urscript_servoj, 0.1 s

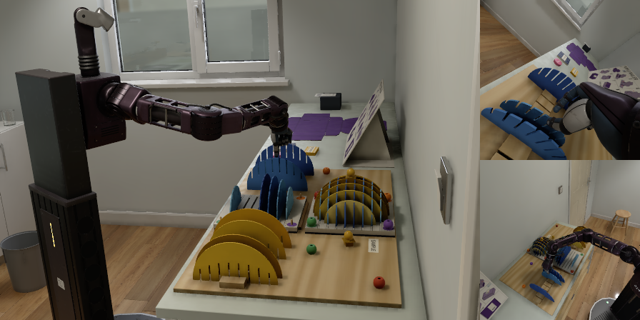R joints 43 78 -42 83 103 -59 -38, 477 -424 136, 0 0 -100, 84 54 0, 3, tips 18 27 105, 18 51 105, 5 33 54, -8 32 49, -18 32 46. Torso joints 692. Base. Camera -858 -1655 683, 65 70 -30, 72 -70 -6
servoj([0.7476, 1.3685, -0.7346, 1.4527, 1.7952, -1.0372, -0.6556])
rq_move(245)
set_thumb([0.018, 0.027, 0.105])
set_index([0.018, 0.051, 0.105])
set_middle([0.005, 0.033, 0.054])
set_ring([-0.008, 0.032, 0.049])
set_little([-0.018, 0.032, 0.046])
set_torso([0.692])
set_base([0.000, 0.000, 0.0000])

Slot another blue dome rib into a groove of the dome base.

servoj([0.7544, 1.3587, -0.7390, 1.4440, 1.7805, -1.0502, -0.6516])
set_thumb([0.018, 0.026, 0.105])
set_index([0.018, 0.052, 0.105])
set_base([0.000, 0.000, 0.0001])
